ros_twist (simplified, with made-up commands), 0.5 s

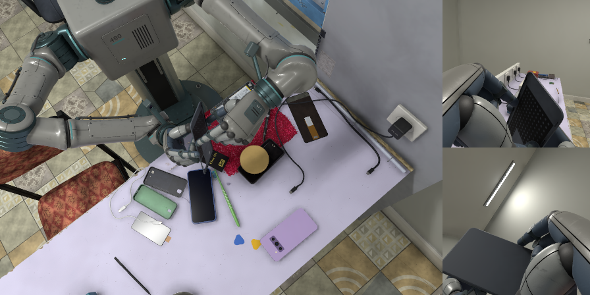R 554 25 276, 42 77 48, 71 -61 34, 48, tips 15 2 122, 15 94 121, 6 36 87, -8 31 78, -18 32 70. L 557 44 307, -36 -71 -61, -66 66 -37, 28, tips 16 -14 122, 15 -81 123, 7 -32 70, -8 -29 64, -18 -31 57. Camera 850 3 971, -34 7 -94, 48 87 -11

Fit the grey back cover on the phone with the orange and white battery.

right_twist: {linear: {x: 0.006, y: -0.004, z: 0.002}, angular: {x: 0.00, y: 0.00, z: 0.00}}
right_gripper: {position: 0.045}
right_thumb: {thumb_x: 0.000, thumb_y: 0.011, thumb_z: 0.000}
right_index: {index_x: 0.000, index_y: -0.009, index_z: 0.002}
right_middle: {middle_x: 0.000, middle_y: 0.000, middle_z: 0.000}
right_ring: {ring_x: 0.000, ring_y: 0.000, ring_z: 0.000}
right_little: {little_x: 0.000, little_y: 0.000, little_z: 0.000}
left_twist: {linear: {x: 0.000, y: 0.000, z: 0.000}, angular: {x: 0.00, y: 0.00, z: 0.00}}
left_gripper: {position: 0.013}
left_thumb: {thumb_x: 0.000, thumb_y: 0.000, thumb_z: 0.000}
left_index: {index_x: 0.000, index_y: 0.000, index_z: 0.000}
left_middle: {middle_x: 0.000, middle_y: 0.000, middle_z: 0.000}
left_ring: {ring_x: 0.000, ring_y: 0.000, ring_z: 0.000}
left_little: {little_x: 0.000, little_y: 0.000, little_z: 0.000}
